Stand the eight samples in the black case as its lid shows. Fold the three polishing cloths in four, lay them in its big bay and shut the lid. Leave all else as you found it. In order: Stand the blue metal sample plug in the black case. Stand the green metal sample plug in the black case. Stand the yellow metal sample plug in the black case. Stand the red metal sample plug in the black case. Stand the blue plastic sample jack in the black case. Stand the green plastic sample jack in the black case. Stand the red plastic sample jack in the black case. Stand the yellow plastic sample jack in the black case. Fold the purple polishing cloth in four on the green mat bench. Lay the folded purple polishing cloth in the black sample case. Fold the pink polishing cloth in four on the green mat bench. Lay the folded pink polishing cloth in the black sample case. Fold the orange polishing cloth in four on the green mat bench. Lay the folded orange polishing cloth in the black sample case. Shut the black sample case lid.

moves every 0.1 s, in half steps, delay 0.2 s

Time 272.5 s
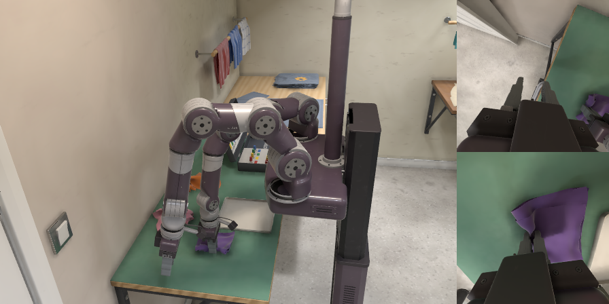C528 R470762539501600503519497598009e490639549 L439726481478597495505507600039e476605488

R505452511496500500500
R506446517
R507448521498500500500
R507448527
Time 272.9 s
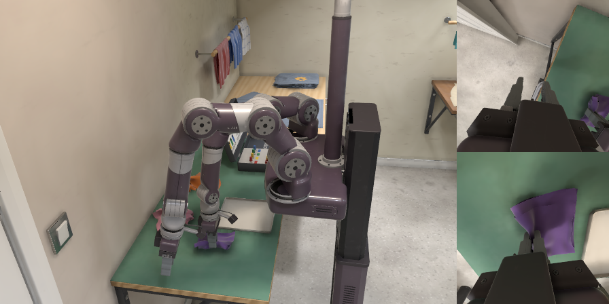C528 R471754541500600501519499598008e490629552 L439726481478597495505507600039e476605488

R510448531
R510446537
R513446541
R515448545
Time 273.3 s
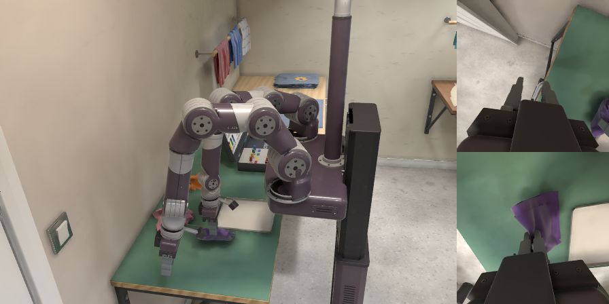C528 R472743546500600500519501598008e491618557 L439726481478597495505506600039e476605488

R518450546
R515460539
R511470529
R508484517
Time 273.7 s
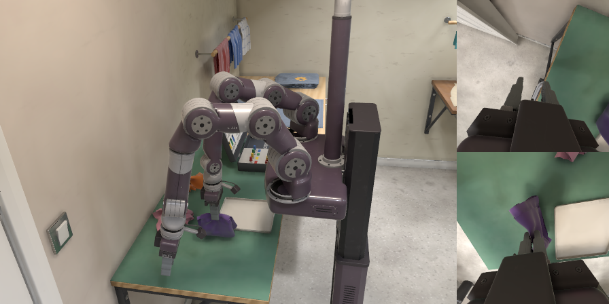C528 R475732555500600499519501598008e493608564 L439726481478597495505506600039e476605488

hold
hold
R502498500
hold
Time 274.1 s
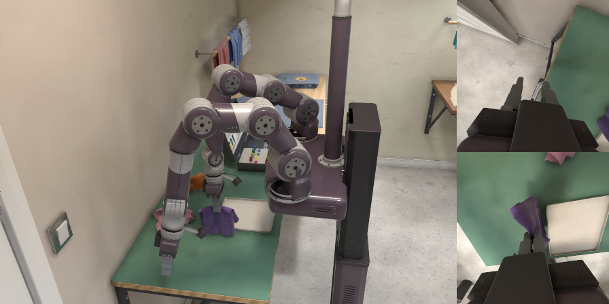C528 R476730558500600500519500598008e493606565 L439726481478597495505507600039e476605488

hold
hold
hold
hold
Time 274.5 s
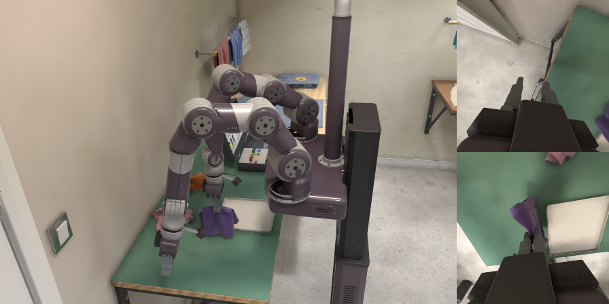C528 R476730558500600500519500598008e493606565 L439726481478597495505507600039e476605488

hold
hold
hold
hold
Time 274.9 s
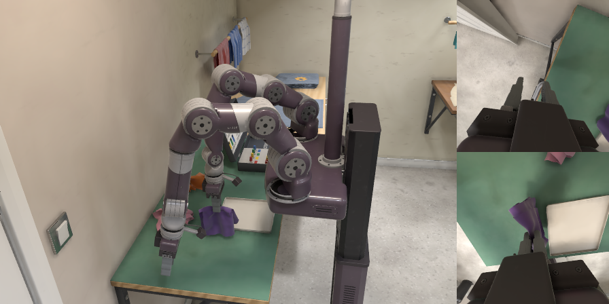C528 R476730558500600500519500598008e493606565 L439726481478597495505507600039e476605488

hold
hold
hold
hold
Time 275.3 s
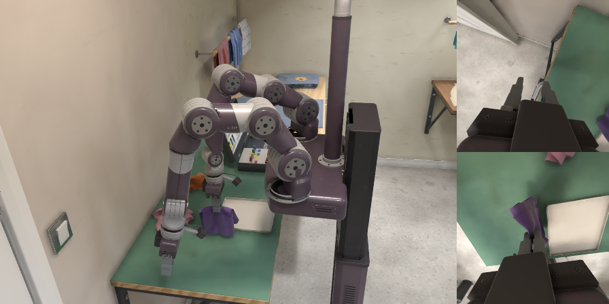C528 R476730558500600500519500598008e493606565 L439726481478597495505507600039e476605488

R509486523
R516474548502500500500
R525462574502502500500
R530456587504502498500
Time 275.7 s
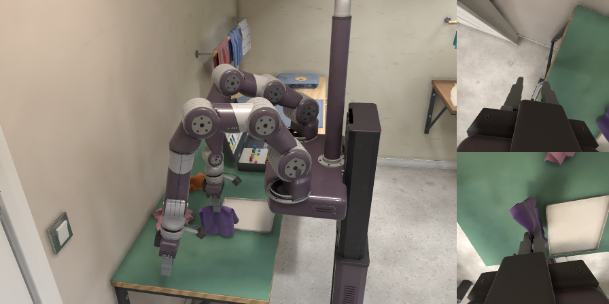C528 R477728561500600500519500598008e494603569 L439727480478597495505506600039e476605488

R533456595504502498500
R534462599506502497500
R534468601506502497500
R534474603508500497500
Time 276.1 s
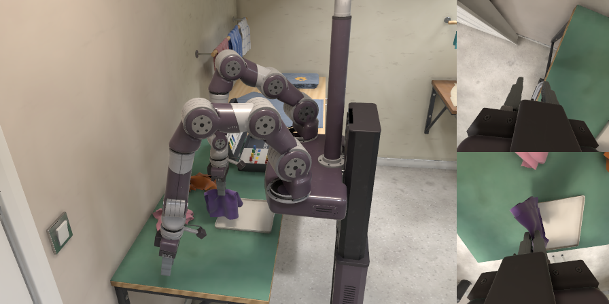C528 R482720579500600501520499598008e497594583 L439726481478597495505506600039e476605488

R534478603508500499500
R536482602508500499500
R537486604508500497500
R537488606510500497500
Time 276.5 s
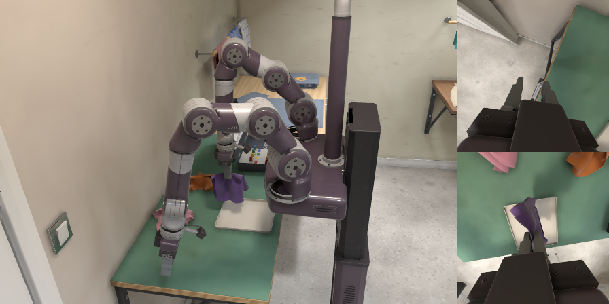C528 R490715602501600506520494598008e503590598 L439726481478597495505506600039e476605488

R537492604510500497500
R535492605510500499500
R537494606510500499500
R539494606510502499500
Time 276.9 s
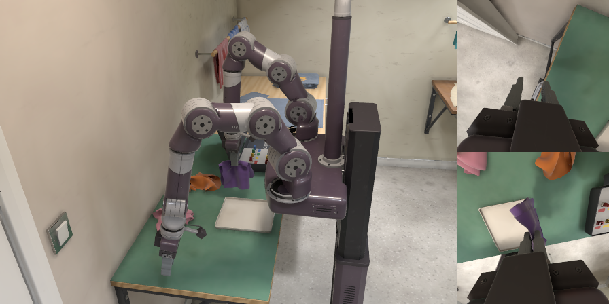C528 R496714621502600510520490598008e510589612 L439726481478597495505506600039e476605488

R539494606510502497500
R537494606512500497500
R537496606512500497500
R537496606512500499500 L502498500
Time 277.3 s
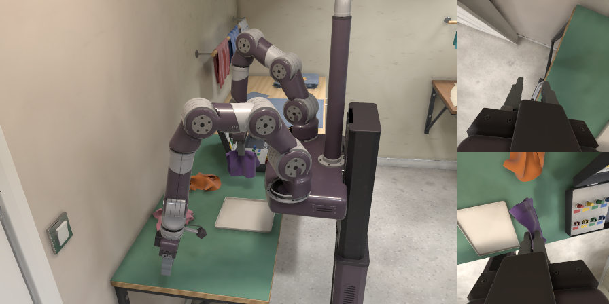C528 R504713643503599515521485597008e518590624 L439726481478597495505507600039e476605488

R539498604512500499500
R541498606514500496500
R541498606514500496500
R539496606514500496500
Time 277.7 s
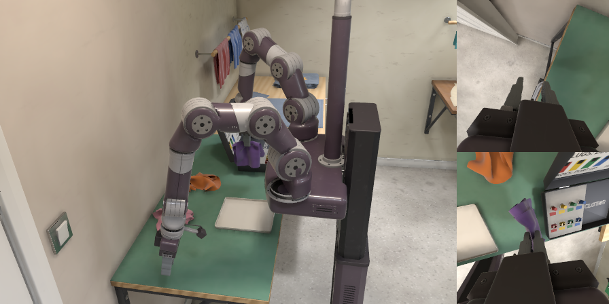C528 R511713665504598522520478595008e524593635 L439726481478597495505507600039e476605488

R539498608514500496500
R539498608516500496500
R541498606516500496500
R540498604516500498500
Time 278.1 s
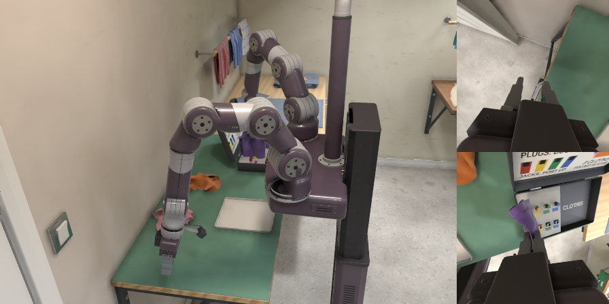C528 R519714686507595529520470593008e530597644 L439726481478597495505507600039e476605488

R538500602514500498500
R536500602514500496500
R534502601514500496500
R532504597514500496500
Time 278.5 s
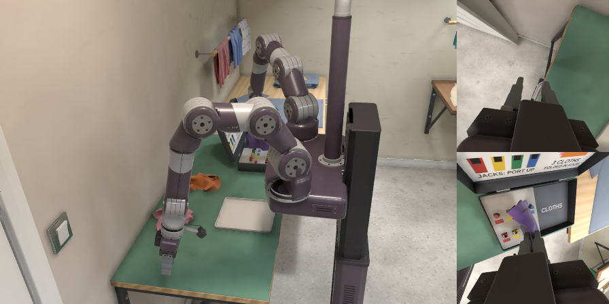C528 R527714707508592538519461590008e536603653 L439726481478597495505507600039e476605488

R529506595514500498500
R529510591512500499500
R525514590512500499500
R522518586512500497500
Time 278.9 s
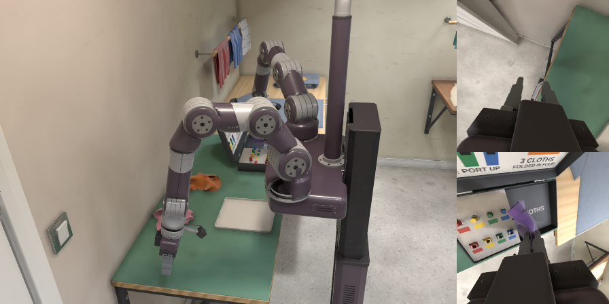C528 R533716727510589545518454587008e540612661 L439726481478597495505507600039e476605488

R520522582510500497500
R517526575510500499500
R512530551
R507528527
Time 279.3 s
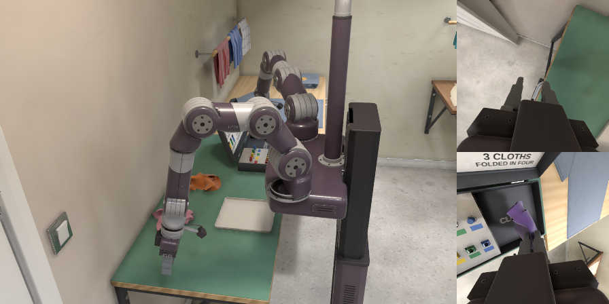C528 R537721744511586549518449584008e542626667 L439726481478597495505507600039e476605488

R503516510
hold
R502498498
hold
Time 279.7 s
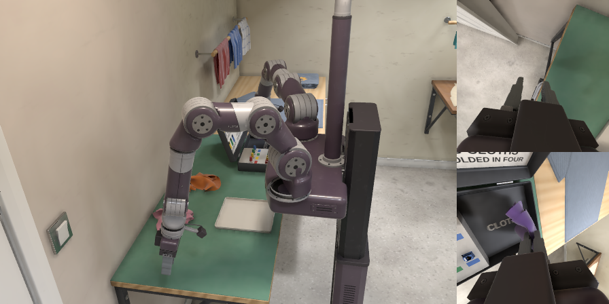C528 R538726750511585551518447583008e542632668 L439726481478597495505507600039e476605488

hold
hold
R500498496
R499496494
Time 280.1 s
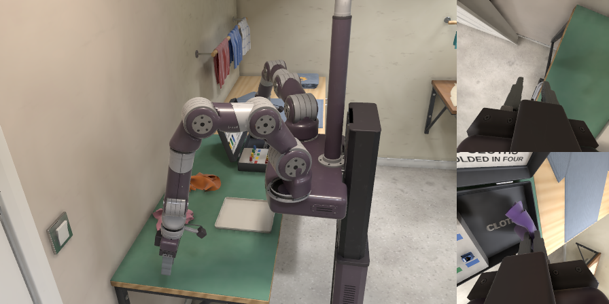C528 R538726750511585552518447583008e542632669 L439726481478597495505507600039e475605488

R499496494
hold
hold
hold
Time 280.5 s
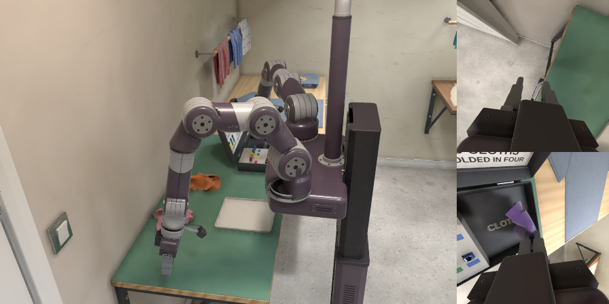C528 R538726749511585551518447583008e542632668 L439726481478597495505507600039e475605488

hold
hold
hold
R506500515
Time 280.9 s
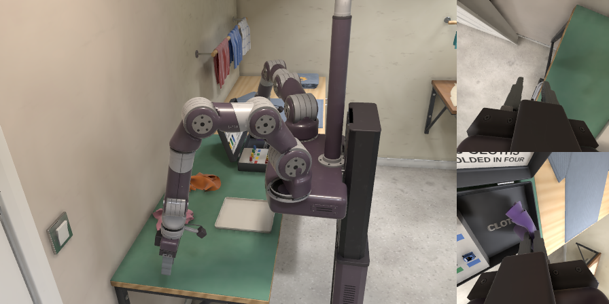C528 R538726749511585551518447583008e542632668 L439726481478597495505507600039e476605488

R508504535
R510512547
R510518549502500500500
R505526528
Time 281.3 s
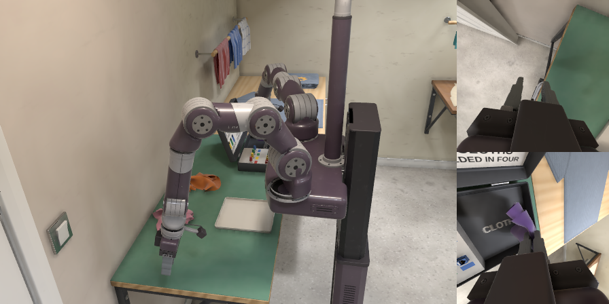C528 R539728755511585551518448584008e543640670 L439726481478597495505507600039e476605488

R502530498
R497528472
R493522457
R490520449498500500500
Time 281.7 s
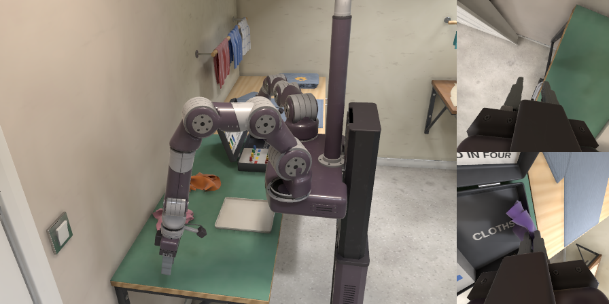C528 R539734757511585552518447583008e543647670 L439726481478597495505507600039e475605488

R490524449
R490528451496500500500
R491528455494500501500
R494522462
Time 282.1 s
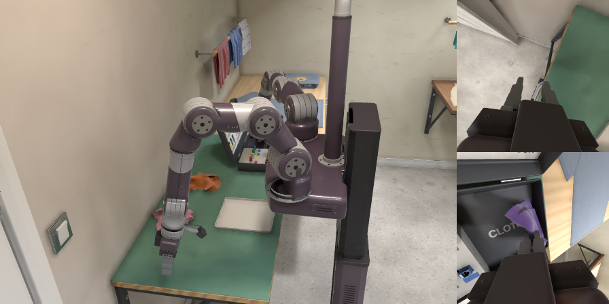C528 R537740748511585551518448583008e541643669 L439726481478597495505507600039e475605488

R497516472496500502500
R498508484
R501502492
hold
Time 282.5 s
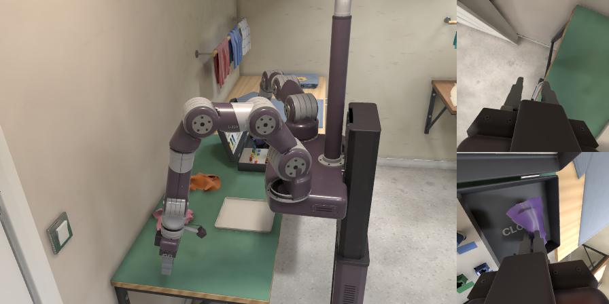C528 R535744742510587549518450585008e540643668 L439726481478597495505507600039e476605488

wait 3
R501506490498500500500
R498514482496500500500
R497522476492500501500
R495528472490500503500
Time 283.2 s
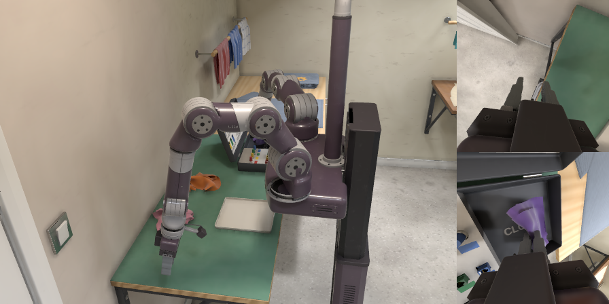C528 R535745741510587547518451585008e540643668 L439726481478597495505507600039e476605488

R494530470488500503500
R497530472488500503500
R497526478488500503500
R498524480490500503500
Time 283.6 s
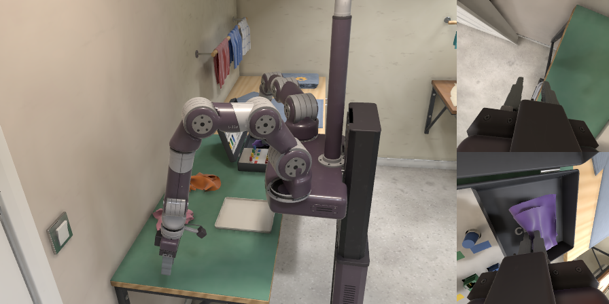C528 R534751736509591541519458589008e540646669 L439726481478597495505507600039e476605488

R498518484492500503500
R501512488494500501500
R501504494
R500500496
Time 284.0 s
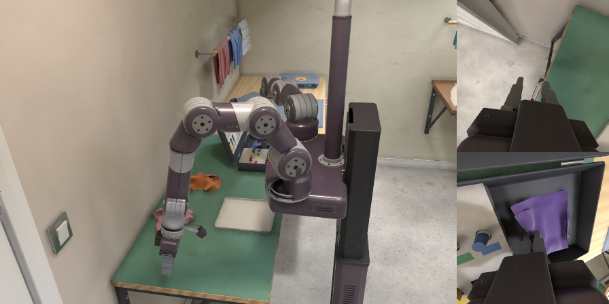C528 R533756732507594534520465592008e540650669 L439726481478597495505507600039e476605488

hold
hold
hold
R502498498500500500510
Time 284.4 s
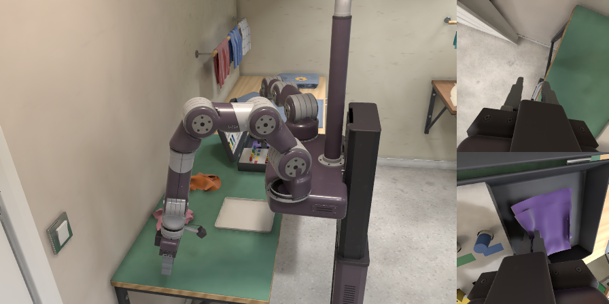C528 R533757732508594533520466592008e540650669 L439726481478597495505507600039e476605488

hold
R502498500500500500515
hold
R504498500500500500505
R502486498
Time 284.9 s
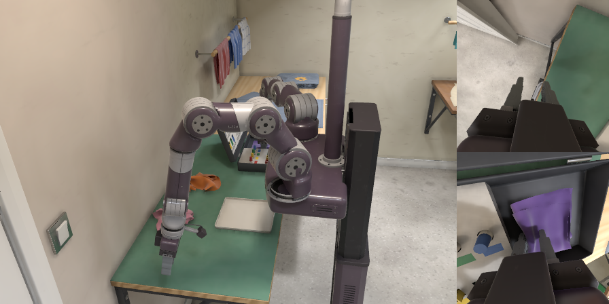C528 R533757732508594533520466592027e540651669 L439726481478597495505507600039e476605488

R501472494
R499454488
R498444484
R496432482502500500500
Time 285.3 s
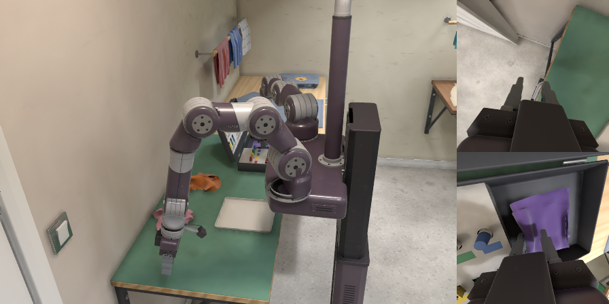C528 R534754732508594533520466592032e540645669 L439726481478597495505507600039e476605488

R498424482504500500500
R498428482504500500500
R500442484
R501464490
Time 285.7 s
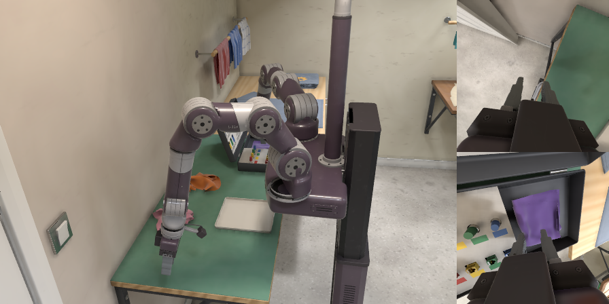C528 R533740729508593536520463591032e539630667 L439726481478597495505507600039e475605488

R501484494500500500500
hold
hold
hold
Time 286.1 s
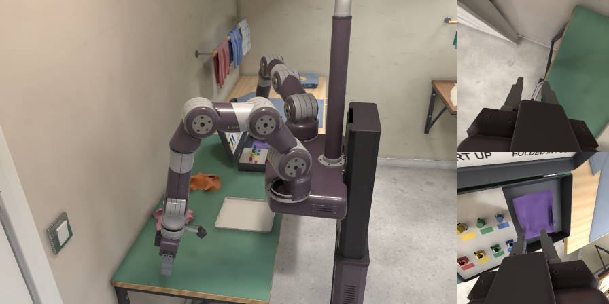C528 R533734727508593536519463591032e539625666 L439726481478597495505507600039e475605488

hold
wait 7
R493490475498494502500 L505498522502506502500
R486482447495490507500 L510498549502510502500
R479474422493484509500 L513498573504516504500
